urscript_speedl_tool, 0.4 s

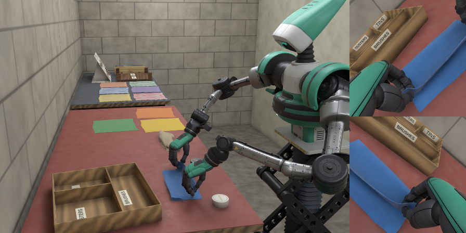R 24 605 1351, 2 99 -12, -91 -3 -41, 0, tips 16 47 121, 21 58 126, 4 55 124, -13 52 122, -27 53 109. L 71 606 1139, -2 100 7, 100 3 -9, 0, tips 15 -45 122, 22 -57 125, 4 -54 124, -12 -51 122, -27 -52 109. Base. Camera 641, 0 28 96, 100 0 0

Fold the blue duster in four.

speedl(in_tool([0.000, -0.004, 0.014, 0.04, -0.01, 0.01]), a=5) # right
rq_move(255) # right
set_thumb([0.000, 0.000, 0.000]) # right
set_index([0.000, 0.000, 0.000]) # right
set_middle([0.000, 0.000, 0.000]) # right
set_ring([0.000, 0.000, 0.000]) # right
set_little([0.000, 0.000, 0.000]) # right
speedl(in_tool([0.001, 0.007, 0.017, -0.05, -0.02, 0.01]), a=5) # left
rq_move(255) # left
set_thumb([0.000, 0.000, 0.000]) # left
set_index([0.000, 0.000, 0.000]) # left
set_middle([0.000, 0.000, 0.000]) # left
set_ring([0.000, 0.000, 0.000]) # left
set_little([0.000, 0.000, 0.000]) # left
set_base([0.000, 0.000, 0.000])
